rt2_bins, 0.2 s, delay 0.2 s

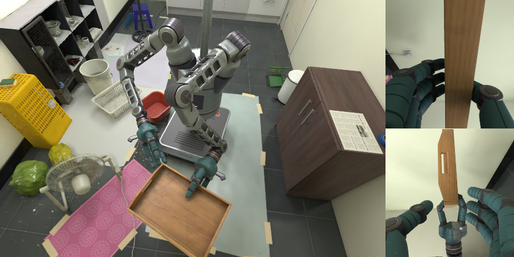R 662 -40 766, 71 70 -6, -5 -4 -100, 84, tips 0 -57 232, 37 55 235, 0 55 235, -37 55 235. L 785 199 746, 98 -21 1, -1 1 100, 3, tips 0 13 231, 37 -19 234, 0 -19 234, -37 -19 234. Camera 1103 293 1772, -57 -17 -81, -33 94 3

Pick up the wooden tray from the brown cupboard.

0 144 144 127 129 128 128 151 128 130 128 128 125 128 128 126 128 128 125 128 128 128 128 128 128 128 255 128 128 128 128 128 128 128 128 128 128 128 128
